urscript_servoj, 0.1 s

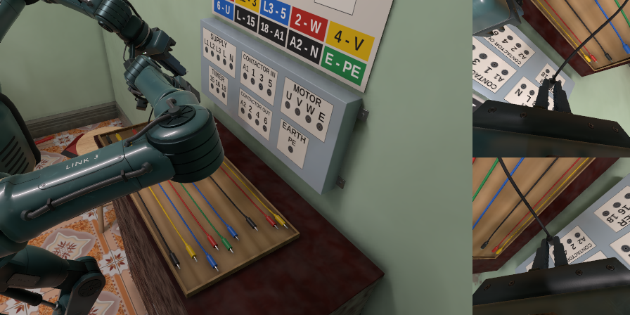R joints 105 17 -99 104 -119 80 -60, 530 -2 1017, 67 2 -74, 35 87 35, 11. L joints 127 40 -112 113 77 -67 105, 532 142 1094, 67 -4 -74, -34 87 -36, 11. Torso joints 352. Base. Camera 190 -631 1465, 45 64 -62, 84 -54 5
servoj([1.8394, 0.2998, -1.7225, 1.8069, -2.0811, 1.3918, -1.0401]) # right
rq_move(230) # right
servoj([2.2234, 0.7042, -1.9462, 1.9695, 1.3400, -1.1633, 1.8407]) # left
rq_move(230) # left
set_torso([0.352])
set_base([0.000, 0.000, 0.0000])

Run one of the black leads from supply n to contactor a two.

servoj([1.7804, 0.2916, -1.7320, 1.7602, -2.1676, 1.2159, -1.1410]) # right
rq_move(255) # right
servoj([2.1640, 0.7507, -1.9204, 1.9457, 1.3157, -1.0101, 1.6835]) # left
rq_move(255) # left
set_base([0.000, 0.000, -0.0001])
